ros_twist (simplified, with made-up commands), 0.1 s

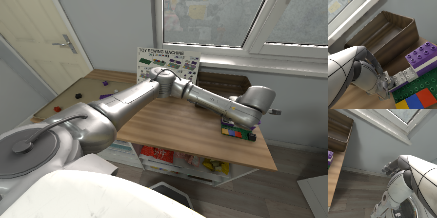R 463 -471 248, 0 0 -100, 97 -26 0, 104, tips 9 -10 133, 25 112 135, 7 113 135, -11 113 131. L 603 -144 79, 0 0 -100, -99 -15 0, 13, tips 16 -30 123, 18 -71 124, 7 -49 68, -11 -46 60. Base. Head 24 48. Camera 126 29 534, 61 27 -74, 41 -91 0

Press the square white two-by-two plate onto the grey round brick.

right_twist: {linear: {x: 0.000, y: 0.000, z: 0.000}, angular: {x: 0.00, y: 0.00, z: 0.00}}
right_gripper: {position: 0.104}
right_thumb: {thumb_x: 0.000, thumb_y: 0.000, thumb_z: 0.000}
right_index: {index_x: 0.000, index_y: 0.000, index_z: 0.000}
right_middle: {middle_x: 0.000, middle_y: 0.000, middle_z: 0.000}
right_ring: {ring_x: 0.000, ring_y: 0.000, ring_z: 0.000}
left_twist: {linear: {x: 0.000, y: 0.008, z: 0.000}, angular: {x: 0.00, y: 0.00, z: 0.00}}
left_gripper: {position: 0.000}
left_thumb: {thumb_x: 0.000, thumb_y: 0.000, thumb_z: 0.000}
left_index: {index_x: 0.000, index_y: 0.000, index_z: 0.000}
left_middle: {middle_x: 0.000, middle_y: 0.000, middle_z: 0.000}
left_ring: {ring_x: 0.000, ring_y: 0.000, ring_z: 0.000}
cmd_vel: {linear: {x: 0.000, y: 0.000}, angular: {z: 0.00}}
head: {pan: 0.00, tilt: 0.00}
